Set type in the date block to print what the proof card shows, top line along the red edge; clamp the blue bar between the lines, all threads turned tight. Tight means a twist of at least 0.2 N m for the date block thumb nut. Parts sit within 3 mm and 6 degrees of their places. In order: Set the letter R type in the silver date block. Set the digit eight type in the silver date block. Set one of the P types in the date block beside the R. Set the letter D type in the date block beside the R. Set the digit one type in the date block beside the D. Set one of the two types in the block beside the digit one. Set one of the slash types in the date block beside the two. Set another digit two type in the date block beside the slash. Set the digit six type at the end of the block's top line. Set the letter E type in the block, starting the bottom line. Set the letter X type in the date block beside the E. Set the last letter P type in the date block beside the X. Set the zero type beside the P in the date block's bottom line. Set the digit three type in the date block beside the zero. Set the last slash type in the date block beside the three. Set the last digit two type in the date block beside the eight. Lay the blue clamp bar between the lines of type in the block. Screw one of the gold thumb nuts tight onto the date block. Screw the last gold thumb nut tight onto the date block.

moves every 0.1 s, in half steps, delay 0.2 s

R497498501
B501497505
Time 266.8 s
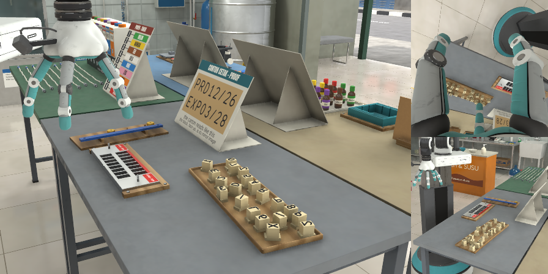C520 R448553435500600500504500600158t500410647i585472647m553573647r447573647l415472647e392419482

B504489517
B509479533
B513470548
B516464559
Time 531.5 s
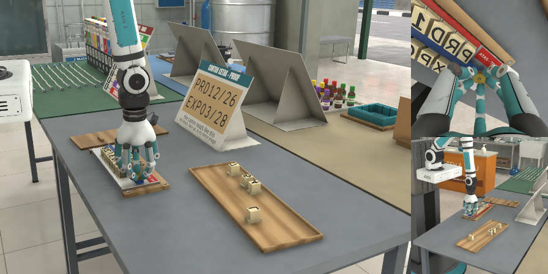C520 R458621514500600500522500403025t500480645i520496645m513515646r490518646l480494646e436459505

Rr499500499
Rt500500501r499500500
Rt500501500
hold
R499496497i501500500r499501500l499500500
R499484497t500498501i502500501m500502501r498502501l498499501
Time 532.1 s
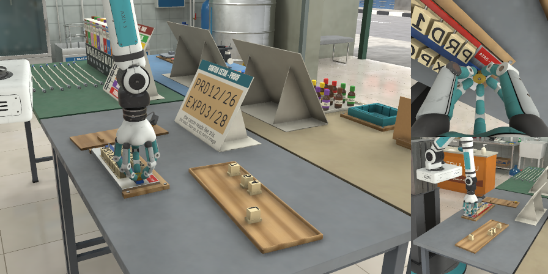C520 R458621514500600500522500402027t500479645i520492645m514517645r489518646l479494645e436459505

R497470501t500497501i503500501
R496464519500494500500m500503501r498501501l498499501
R496464545500486500500t500498501
R496472580500470500500r499500500
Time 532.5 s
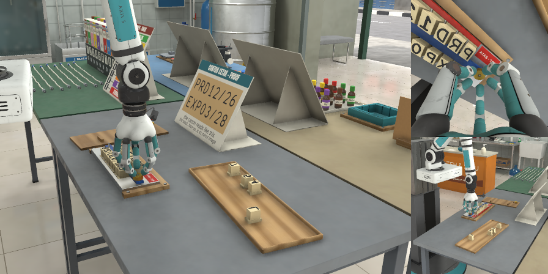C520 R458616516500600500524500403031t500476646i522492646m514519646r487520646l477493646e431455504

R495484608500454500500r499500500
R493492624502438501500
R494496626502424501500
R492498625502416501500
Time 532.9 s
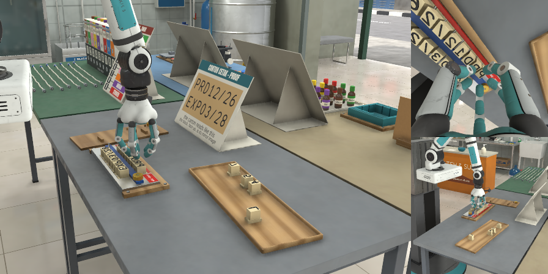C520 R457612538500600499554499416033t500475647i523492646m514520646r486520647l477493646e425455514

R492498625502412501500
R494498626502410501500
R494498626503410499500
R494498626503412499500
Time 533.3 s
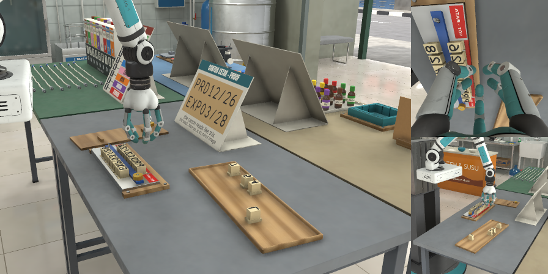C520 R456612570500600499597500475033t500475647i523492646m514520646r486520647l477493646e421461528

R493498624502412501500
R493498624502412501500
R494498626502410501500
R494498626502410501500
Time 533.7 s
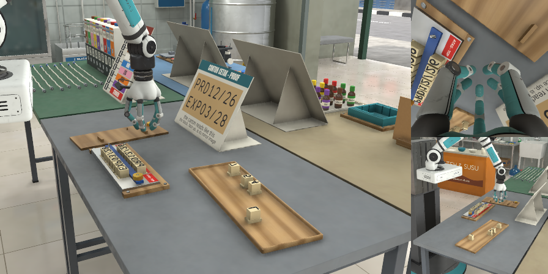C520 R454612594500600499594500533033t500475647i523492646m514520646r486520647l477493646e419470540

R492498625503414499500
R493500621503422499500
R493504616503432499500
R496512599501448498500
